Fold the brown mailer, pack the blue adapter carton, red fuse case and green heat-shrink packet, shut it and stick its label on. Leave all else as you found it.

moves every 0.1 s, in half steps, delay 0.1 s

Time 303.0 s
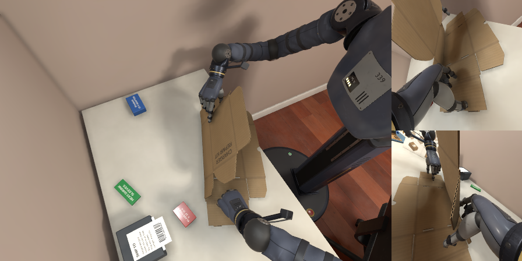C559 R519674376513594468445480419067t515488623i516596626m506544574r490540567l479539559e586660452 L528690289496600499532501405046t516495624i515411626m506457574r490459566l478461560e597613226

hold
R502504499505498503500i500498500 Lt503496501
R515510499515494506500i500499500 Li501511500
R525514498521490508500i500500499 Lt502496500
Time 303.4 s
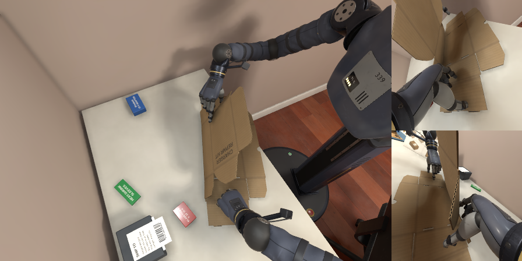C559 R520674377512596473447483417067t515488623i516596626m506544574r490540567l479539559e586660453 L528690289496600499532500405046t517495625i516412626m506457574r490459566l478461560e596613227

R527514498523490507500 Li501510500
R528518497523490507500i499500500 Lt502497500
R531528498525492506500i500499501 Li501509501
R531536498525496504500i500497501 Lt502498500
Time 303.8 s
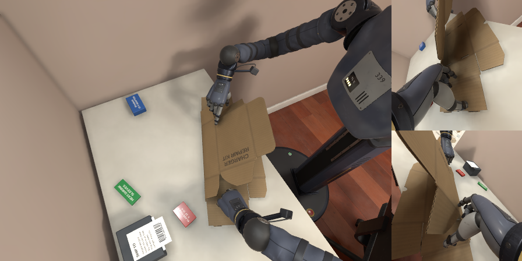C559 R527678378507599491454495411069t515488623i514600625m506544574r490540567l479539559e586659455 L528690289496600499532500405046t516495625i515411625m506457574r490459566l478461560e596613227

R525542498518498503500i502495501
R520544498513498500500 Lt502499500i501508500
R512542498i505490503 Li501508501
Ri506487504 Lt503500501
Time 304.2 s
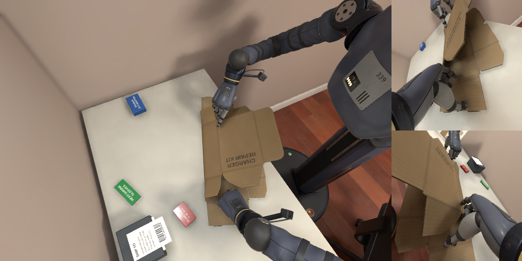C559 R529680378500600496453496412072t515488623i510606622m506544574r490540567l479539559e589659456 L528690289495600499532500405046t515495624i515411625m506457574r490459566l478461560e596613227

Ri507485505
Ri508485505 Lt503500500i502507500
Ri509486505 Lt503501500i502506500
Ri509486505
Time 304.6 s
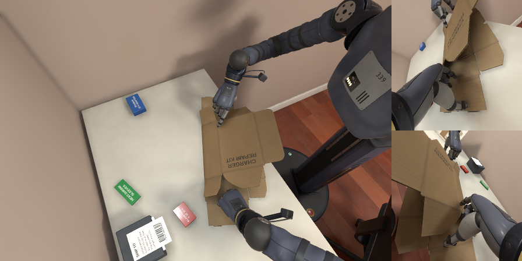C559 R529681378500600495453496412071t515488623i511605623m506544574r490540567l479539559e590659457 L528690289496600499532500405046t516495624i515411625m506457574r490459566l478461560e596613227

Ri510486504 Lt503502500
Li502505501
Ri510487504
Lt502503500i502504501
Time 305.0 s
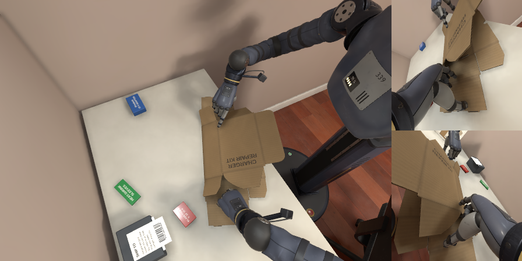C559 R529681378500600495453496412071t515488623i513604623m506544574r490540567l479539559e589659456 L528690289496600499532500405046t516495624i515411626m506457574r490459566l478461560e597613227

hold
R509530495511496490500i509487504 Lt502504500
Ri509487504 Li501503500
hold
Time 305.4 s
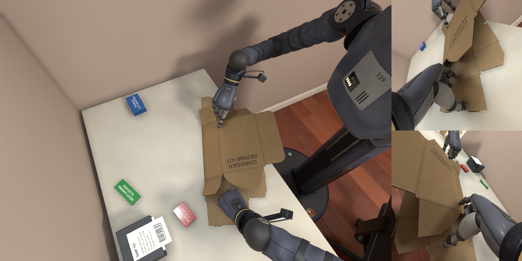C559 R529681378500600496452496412071t515488623i515604624m506544574r490540567l479539559e590659456 L528690289496600499533501405046t516495625i515411626m506457574r490459566l478461560e597613227

Ri509487504 Lt502505500i501502500
hold
L508528491497500497500
Li501501501
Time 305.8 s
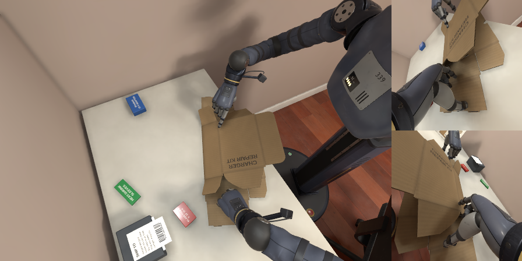C559 R529682378500600496452497412071t515488623i515604624m506544574r490540567l479539559e590659456 L528690289496600499533500405046t516495625i515411625m506457574r490459566l478461560e596613227

hold
Lt502506499i501500501
R506526494
hold
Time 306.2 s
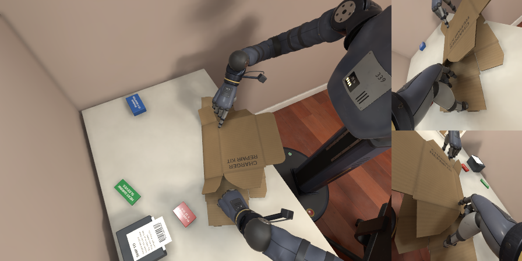C559 R529682378501600496452497412070t515488623i516603624m506544574r490540567l479539559e589659456 L528690288495600499533501405051t517500624i515410626m506457574r490459566l478461560e597613226

L504528494i502501500
Lt501501500
Ri507488503 Lt501500500
hold
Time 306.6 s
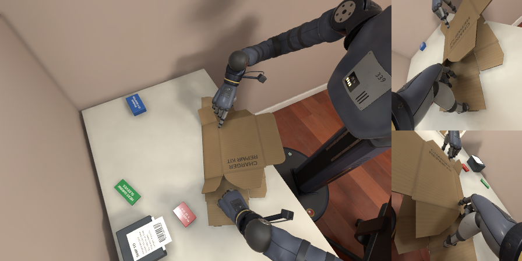C559 R529682378501600496452497412070t515488623i516603625m506544574r490540567l479539559e589659456 L528690288495600499533501406052t517500624i515410625m506457574r490459566l478461560e597613226

Lt500498500
hold
Ri506489503 Lt500498501
Lt500497501
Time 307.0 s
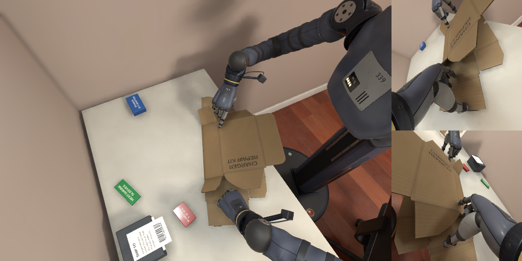C559 R529682378501600497452497412070t515488623i516603625m506544574r490540567l479539559e589660456 L528690288495600499533501406052t518499624i515409625m506457574r490459566l478461560e597613226

hold
Lt499496501
Lt499496500
hold
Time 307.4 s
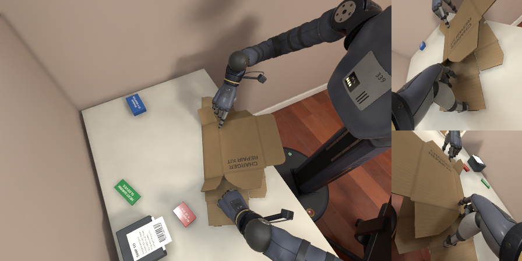C559 R529682378501600497452498412070t515488623i516603625m506544574r490540567l479539559e589660456 L528690288496600499533500406051t517499624i515409625m506457574r490459566l478461560e597613226

Ri505489503 Lt499496500
Lt499495500i502502501
Ri505489503
hold
